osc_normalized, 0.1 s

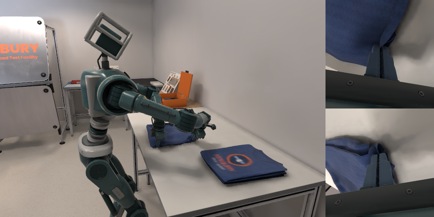R 526 -78 31, 5 57 -82, -9 -82 -57, 2. L 290 -51 19, 3 30 -95, -9 -95 -30, 3. Base. Camera -105 -1127 581, 36 89 -28, 93 -37 -1

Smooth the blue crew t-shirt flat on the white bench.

[-0.004, 0.004, -0.005, 0.000, 0.000, 0.000, 0.92, 0.000, 0.000, 0.000, 0.000, 0.000, 0.000, 0.91, 0.000, 0.000, 0.000]
